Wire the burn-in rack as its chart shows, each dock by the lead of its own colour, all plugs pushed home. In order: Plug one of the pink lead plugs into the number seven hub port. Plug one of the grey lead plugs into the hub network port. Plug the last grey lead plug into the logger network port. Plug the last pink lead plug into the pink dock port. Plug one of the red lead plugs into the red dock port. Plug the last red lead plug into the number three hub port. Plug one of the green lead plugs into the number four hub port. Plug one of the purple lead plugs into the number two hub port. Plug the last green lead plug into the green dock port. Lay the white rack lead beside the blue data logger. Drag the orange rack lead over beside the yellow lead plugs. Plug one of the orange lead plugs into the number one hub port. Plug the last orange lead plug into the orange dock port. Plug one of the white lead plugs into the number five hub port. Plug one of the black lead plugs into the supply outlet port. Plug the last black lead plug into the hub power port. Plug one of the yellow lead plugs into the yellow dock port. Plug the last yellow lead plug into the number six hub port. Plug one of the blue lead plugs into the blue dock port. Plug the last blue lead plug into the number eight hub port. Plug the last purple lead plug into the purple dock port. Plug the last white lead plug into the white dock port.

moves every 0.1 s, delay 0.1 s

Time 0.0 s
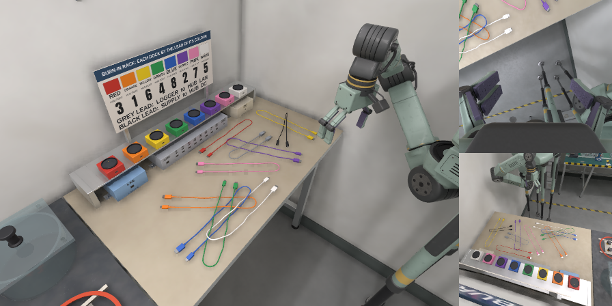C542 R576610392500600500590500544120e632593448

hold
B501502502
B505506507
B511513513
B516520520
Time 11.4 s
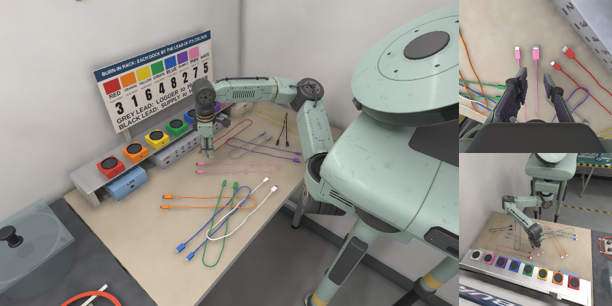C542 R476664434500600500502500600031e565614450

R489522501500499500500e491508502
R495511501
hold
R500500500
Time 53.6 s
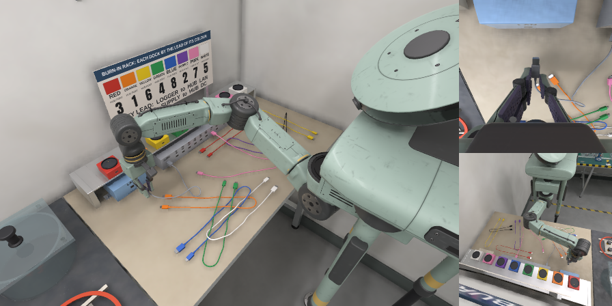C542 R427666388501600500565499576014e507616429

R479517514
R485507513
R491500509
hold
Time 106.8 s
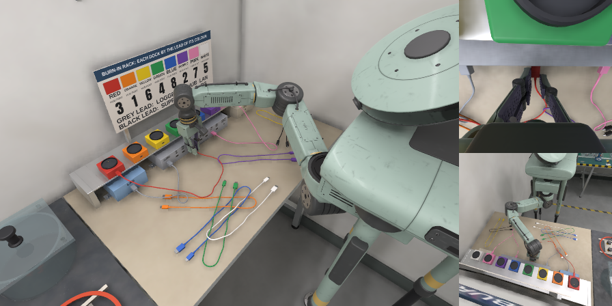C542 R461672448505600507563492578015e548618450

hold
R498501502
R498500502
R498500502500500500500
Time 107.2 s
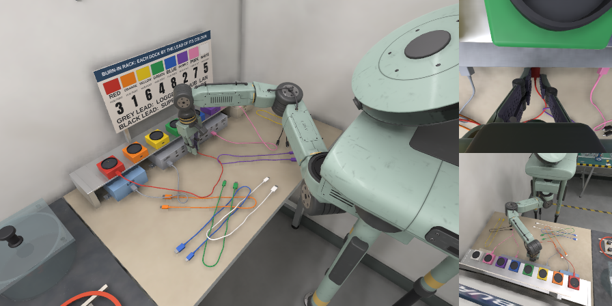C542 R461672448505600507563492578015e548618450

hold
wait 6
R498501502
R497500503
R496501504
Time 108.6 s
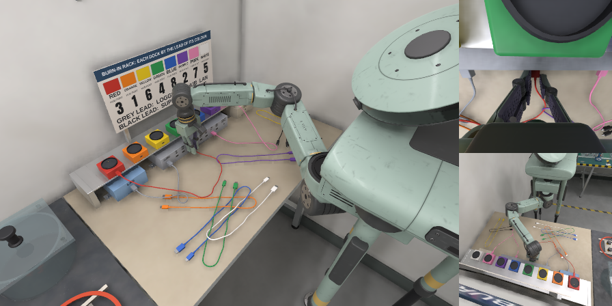C542 R460672449506600506562492578015e547618450

R497501503
R496502504
R496502504
R496502504
R495502505
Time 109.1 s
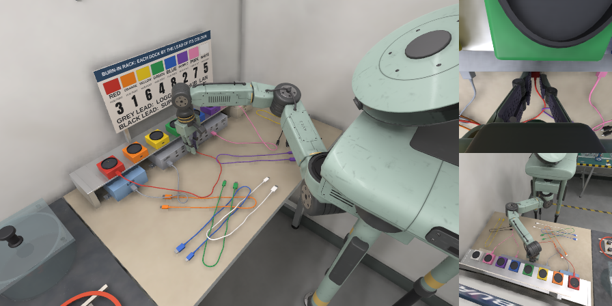C542 R460672449506600506562492578015e546619450

R494502505
hold
hold
hold
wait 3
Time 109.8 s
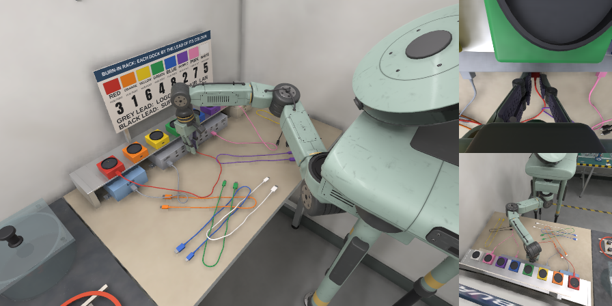C542 R460672449507600505562491578015e545619449

hold
R496502505
R497502504
R499502503
R500502502
R501501501
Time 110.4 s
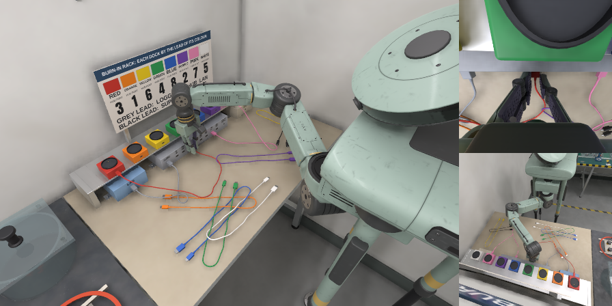C542 R460672449506600506562492578015e546619450

R502501500
hold
hold
hold
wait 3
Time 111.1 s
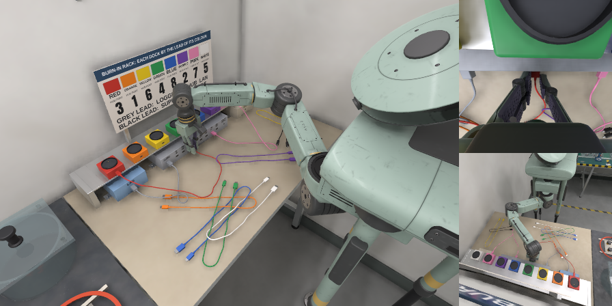C542 R460672449504600507562492578015e547619450

hold
R502501500500500499514
R502501500500500499511
hold
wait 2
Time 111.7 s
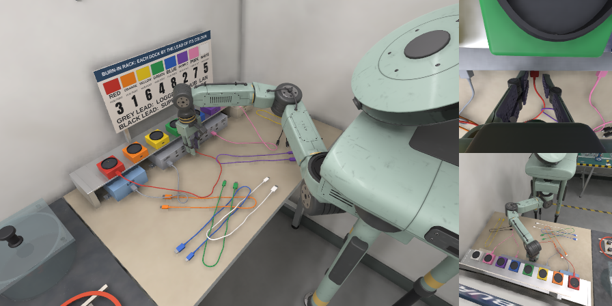C542 R461672449505600507562492578026e548619450

hold
R500490499e500492497
R502480497500501500500
R511475488499506501500
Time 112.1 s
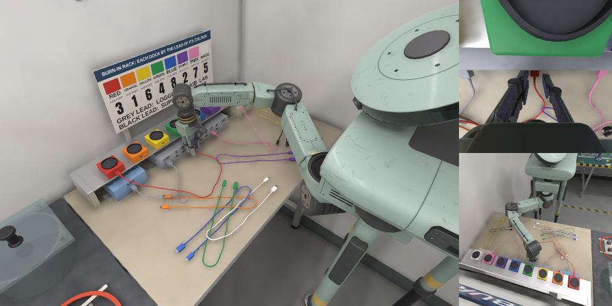C542 R461672449505600507562491578026e547618449

R521477479498511502500
R529484473497515502500e530487500
R533493470497517502500
R534498469497518502500
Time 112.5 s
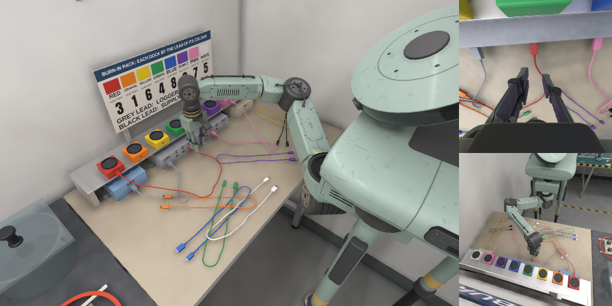C542 R468662441503600504573495569026e555612449

R534499469497519502500
R530500472498519502500e528503501
R526502475498519501500
R525504477498519500500
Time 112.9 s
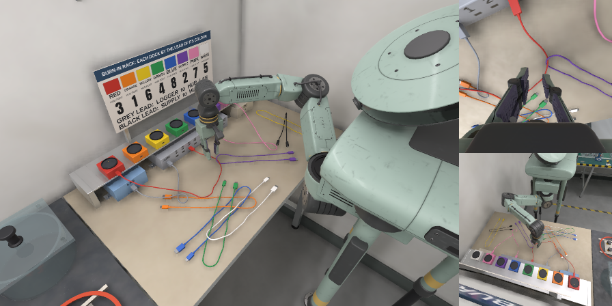C542 R482661428500600501588499547026e569610448

R523504479499519499500e517497497
R521503480499519500500e514503500
R520502480499519500500e511508502
R520502481500519500500
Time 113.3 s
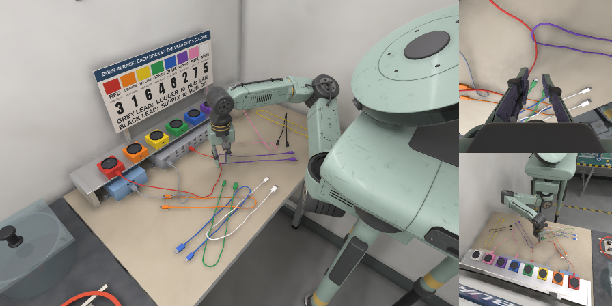C542 R491662419500600500598500521026e577611448

R520504480500519499500
R519510480499518499500e512500497
R518516481499516500500e507515504
R511520488499509500500
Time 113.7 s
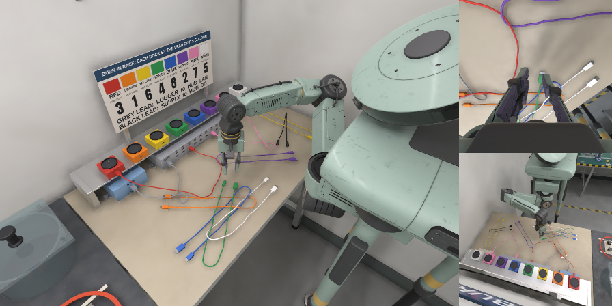C542 R499664410500600501600500493026e582610447

R504519494
R501513498
R500505500500500500500
hold
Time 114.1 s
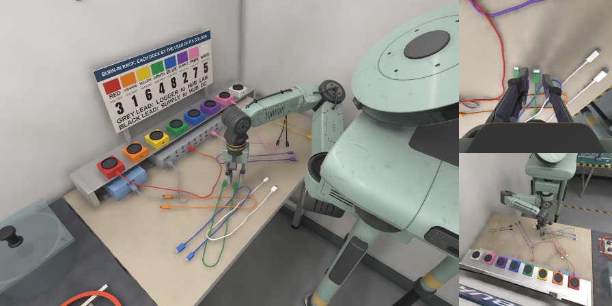C542 R502672407500600500599500485026e583616449

hold
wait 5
R501503500500501500500
R501507500
R502510500500502500500
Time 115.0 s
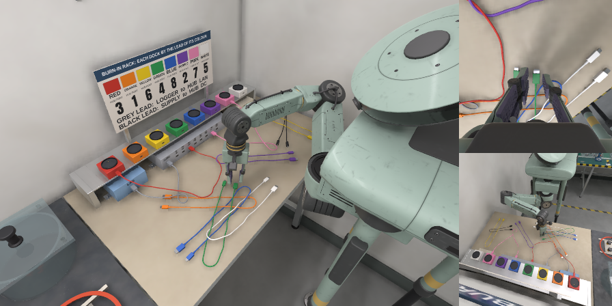C542 R502672407500600500599500485026e583616449

R502511500500502500500
R501509497500502500500
R499507493
R498504490
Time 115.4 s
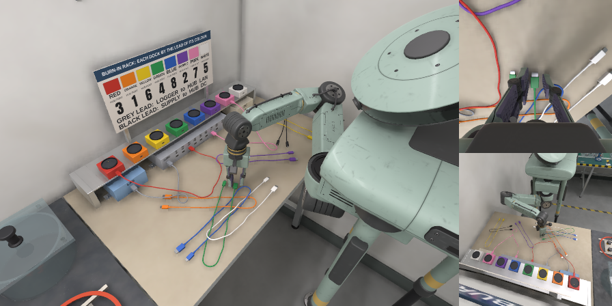C542 R503676407500600500598500482026e583617449

R498501488
R499500490
R499500493
hold
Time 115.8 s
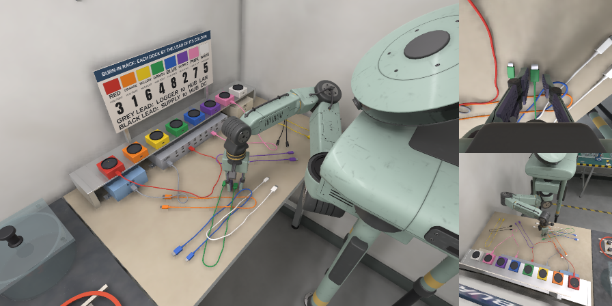C542 R502677402500600500598500482026e580616449

R500500499
hold
hold
hold
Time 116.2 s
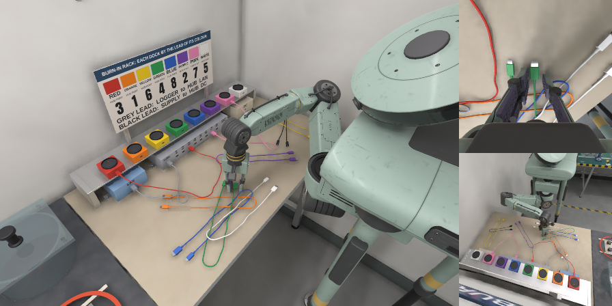C542 R502677402500600500598500482026e579616449

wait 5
R499500499
R499500498
R499500498
hold
hold
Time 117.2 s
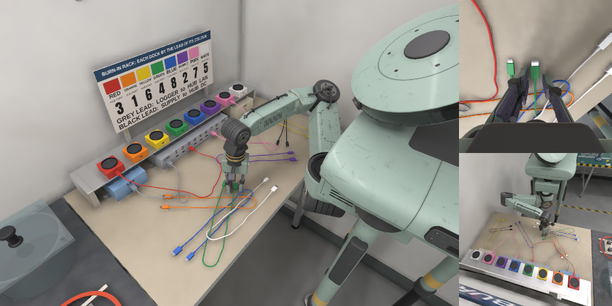C542 R502677401500600500598500482026e578616449

hold
hold
hold
hold
hold
hold
R500500500500500500482
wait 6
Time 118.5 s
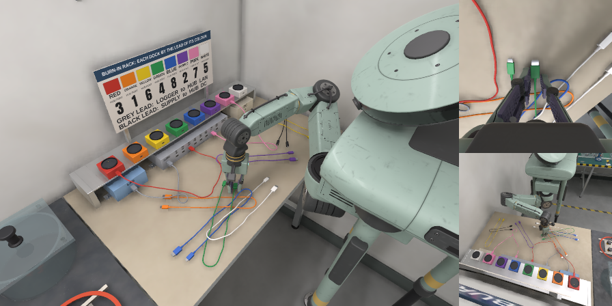C542 R502677401500600500598500482016e578616449

hold
hold
hold
hold
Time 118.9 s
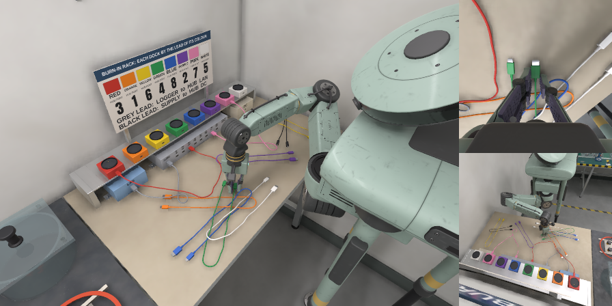C542 R502677401500600500598500482015e578616449

hold
R500491502
R501483506
R500479515500496500500
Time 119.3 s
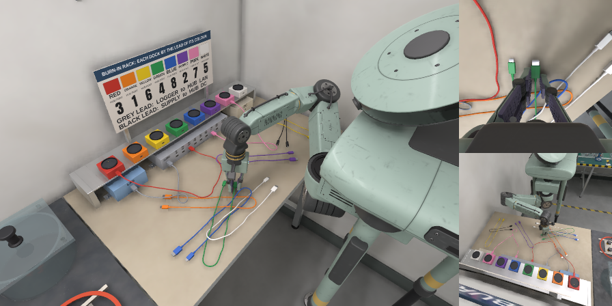C542 R502675402500600500598500482015e579615449

R499480524500490500500
R496484531500486499500
R494489534500483499500
R494493534500482500500
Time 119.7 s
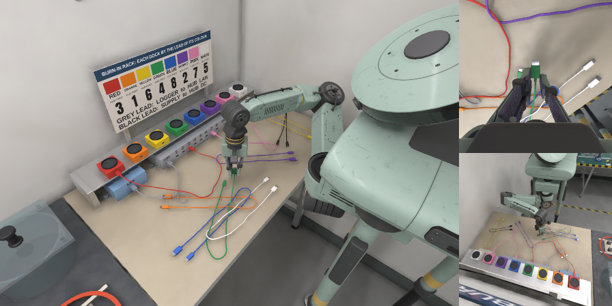C542 R502668410500600500600500494015e583617449

R494494534501482500500
R492495532501483500500e501503500
R490496530501482500500e501491497
R488498529501482501500
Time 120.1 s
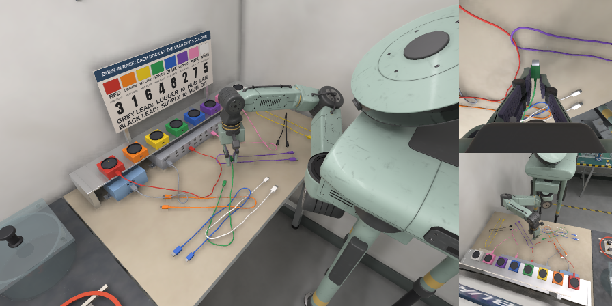C542 R499665425500600499598500520015e583622450

R485499526502482501500e491501503
R481502522502482501500
R478503520502483500500
R477505518502483501500
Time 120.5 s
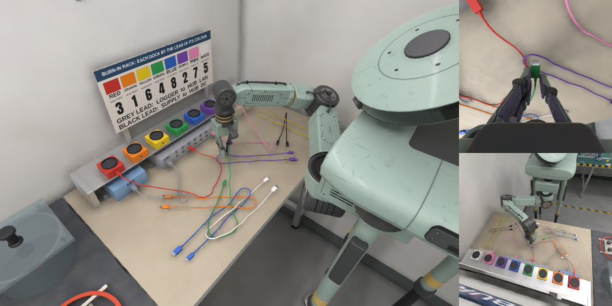C542 R493665436500600500589500545015e580622451

R477506518502483501500
R473507519501482501500e479507503
R470508519501483501500
R469512518501487502500
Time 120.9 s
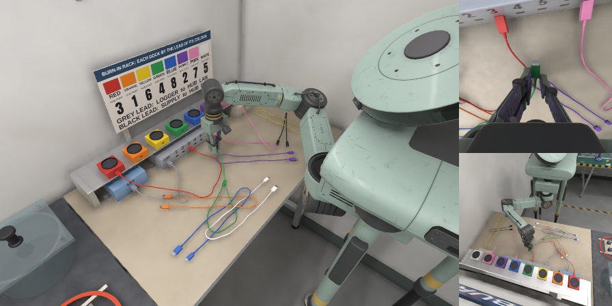C542 R481668445499600502573500568015e571626453

R471514515502491502500
R477512513501495501500
R483506510e486500500
R491502507
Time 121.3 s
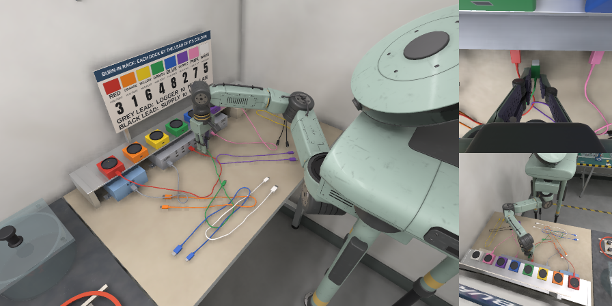C542 R470672451498600502564500577015e561629454

R495500504
R497501503
R497500502
R499500501
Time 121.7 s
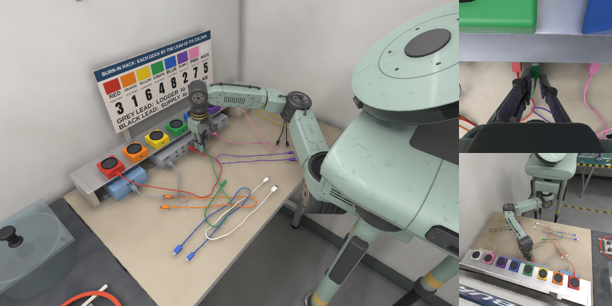C542 R468673453497600503564500576015e559629454

hold
hold
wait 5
R499499502
R498499502
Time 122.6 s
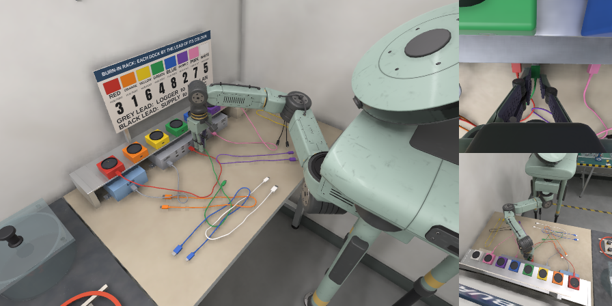C542 R468673453497600503564500576015e558629454

R498499502
R498500501
R498500501
R498500502
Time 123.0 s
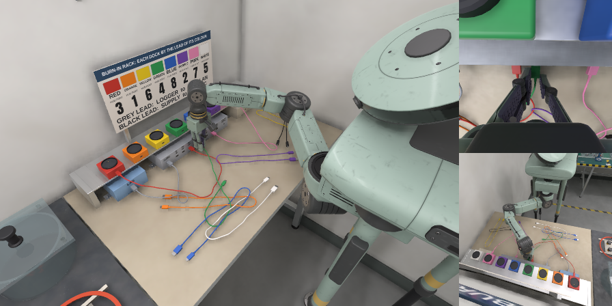C542 R467673454497600502564500576015e558629454

R498500502
R498500502
R498500502
hold
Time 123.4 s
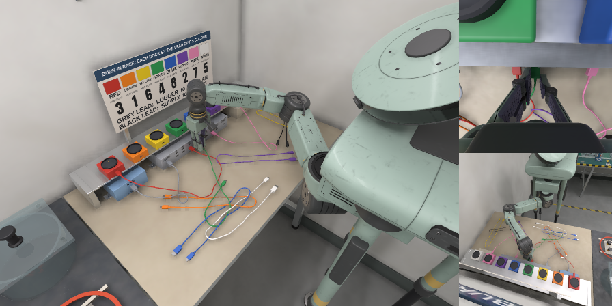C542 R467672454498600502564500576015e557629454

R499500502501500501500
hold
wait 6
R498500502
R497500503
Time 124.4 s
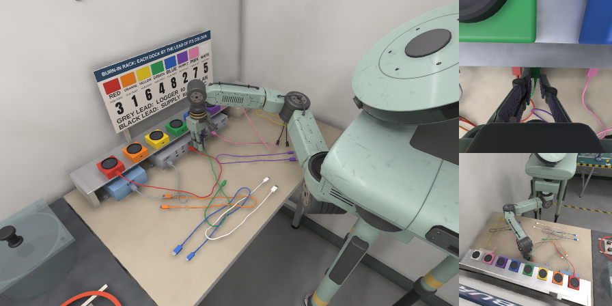C542 R467673454497600502564500577015e557629454

R496499503
R495499504
hold
hold
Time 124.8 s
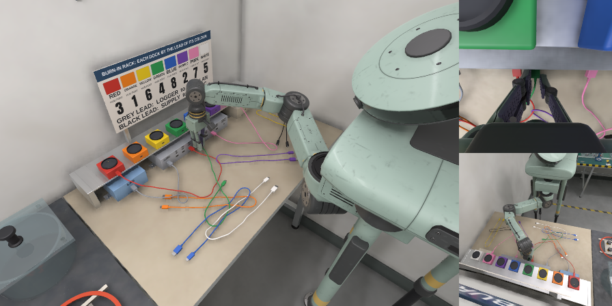C542 R466672455498600502564500577015e556629454

hold
R497500503
R497500504
R496500504
R496500505
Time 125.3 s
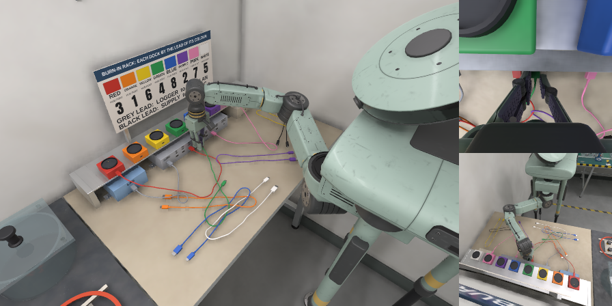C542 R466672455498600502564500577015e556629454

R495500505
R494501506
hold
R494501506
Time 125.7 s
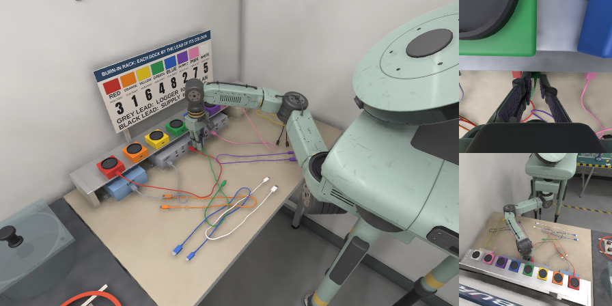C542 R466672455499600501564500577015e555629454

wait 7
R496501504
R498501502
R500500501
R501500500
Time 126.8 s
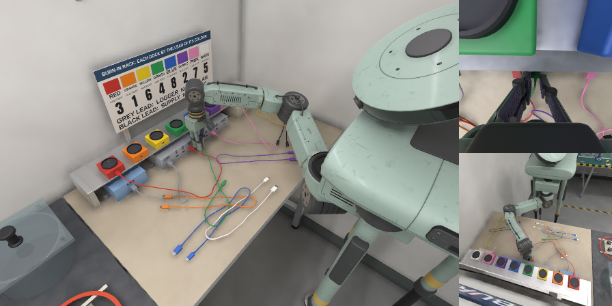C542 R466672455498600502564500577015e556629454

hold
hold
R501499500
hold
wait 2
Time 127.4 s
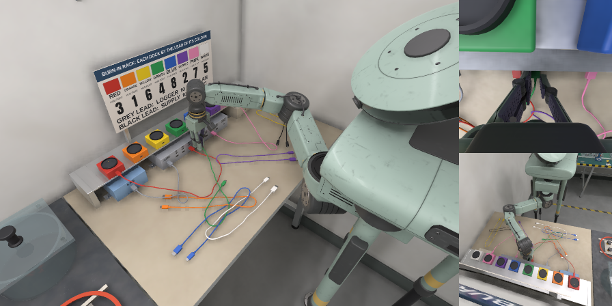C542 R466673455497600503564500577015e557629454

hold
R501499500500500500515
R501499500500500500507
hold
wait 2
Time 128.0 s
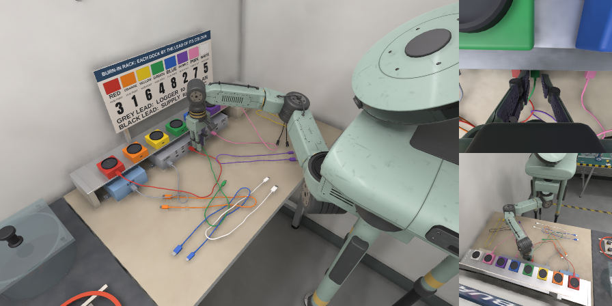C542 R466672455496600503564500577022e557629454

hold
R501491498
R504481497500501500500e502487497
R514476496500507500500
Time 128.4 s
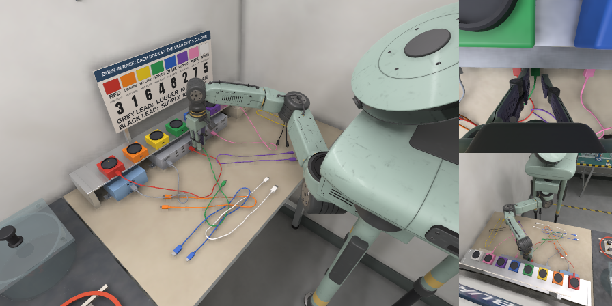C542 R466670455496600503564500577022e557629454

R524477495500513499500
R530485495499517499500
R531494496499518499506
R531498496499519499500
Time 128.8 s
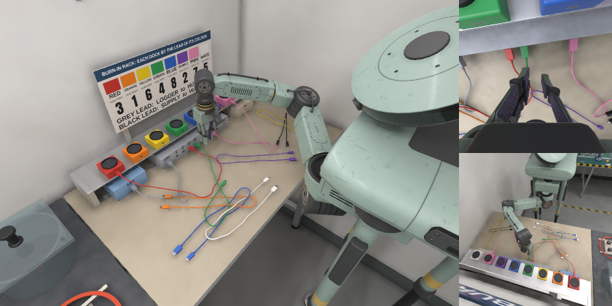C542 R476662453498600503578500563022e564623453

R530498496499518499500e528494497
R530498496499518499500
R531498497499519500500
R530499497498519500500
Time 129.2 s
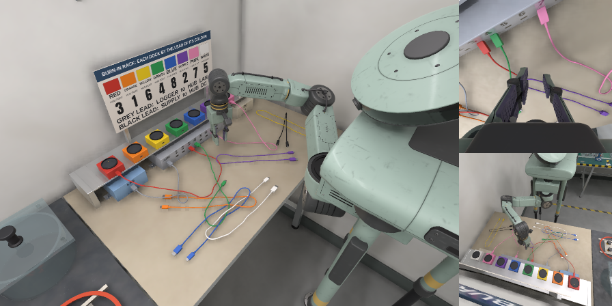C542 R489661451499600503592500540028e576621452

R530500497498519499500
R529499496499518499500e528494492
R530498496499518499500
R530497496499518500500
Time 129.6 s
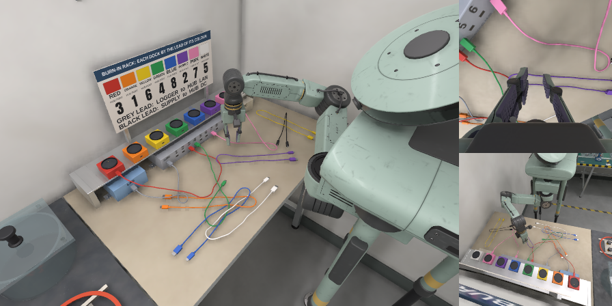C542 R502661449500600502599500513028e589621449

R529498496499519500500
R527499496499519500500
R526499496499518499500
R525500497499518499500e524494486
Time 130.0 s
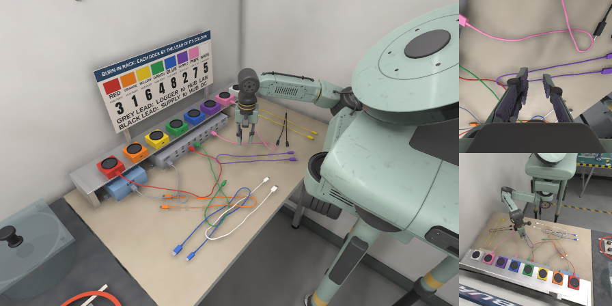C542 R514660447499600501599501486028e601619444

R524501497499519500500
R522502498499519500500
R520502497500519500500
R518501496500518499500
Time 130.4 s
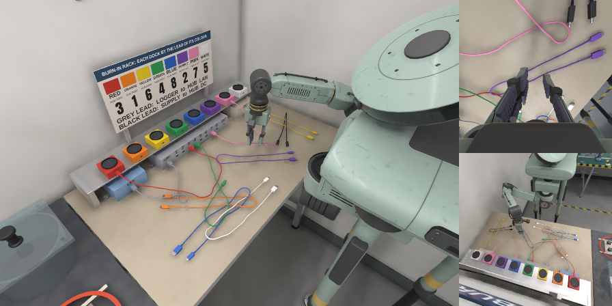C542 R523660446500600500593500462028e611618438

R518501495500518499500
R519502496500519500500
R519502496499518500500e519495482
R519502496499518500500
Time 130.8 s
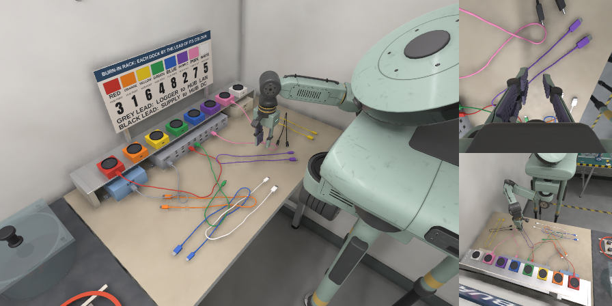C542 R532661444500600500577500436028e619616432

R519502497500519500500
R519501497500519500500
R519501497500518500500
R518502497500519500500
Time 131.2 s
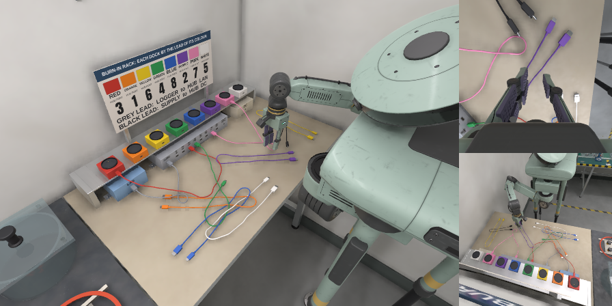C542 R539662443500600500559500420028e626615424

R518503497500518500500
R519503497499519500500
R519502496499519500500
R519502496500518499500e512493479
